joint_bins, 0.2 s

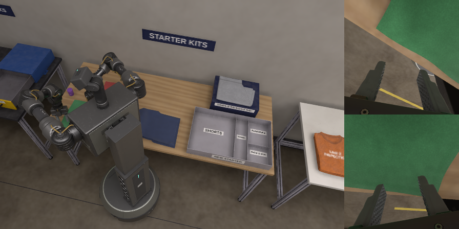R joints 82 16 -109 113 -64 -3 39, 367 -69 99, -22 15 -96, -57 -82 0, 50. L joints 92 4 -126 79 -66 19 -50, 511 135 99, -21 15 -97, -57 -82 0, 50. Torso joints 822. Base. Camera -759 371 1681, 38 -45 -81, -72 -69 5

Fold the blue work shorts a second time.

128 128 128 123 129 131 123 115 126 126 126 120 128 132 123 115 128 128 128 126
